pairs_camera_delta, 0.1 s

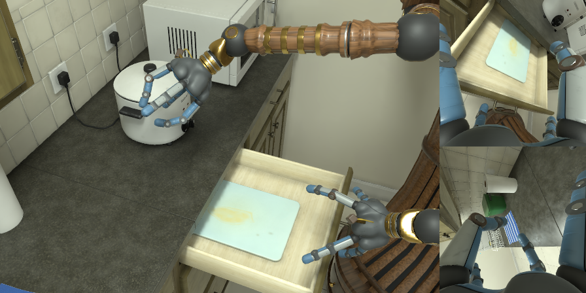R -174 -91 1134, -77 62 12, 64 77 10, 39, tips 0 -30 179, 145 0 159, 0 29 179, -146 0 158. L 295 205 1186, -64 9 76, -46 -84 -28, 195, tips 0 110 179, 146 0 157, 0 -110 179, -146 0 158. Camera 1896, -1 -75 -67

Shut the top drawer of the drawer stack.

R: position x=+0 y=+0 z=+0 grip=-1 thumb thumb_x=+0 thumb_y=+0 thumb_z=+0 index index_x=+3 index_y=+0 index_z=-4 middle middle_x=+0 middle_y=+0 middle_z=+0 ring ring_x=+0 ring_y=+0 ring_z=+0 | L: position x=-18 y=+7 z=+15 rotation rx=+0.4 ry=-0.7 rz=-0.2 thumb thumb_x=+0 thumb_y=+0 thumb_z=+0 index index_x=+0 index_y=+0 index_z=+0 middle middle_x=+0 middle_y=+0 middle_z=+0 ring ring_x=-1 ring_y=+0 ring_z=+0
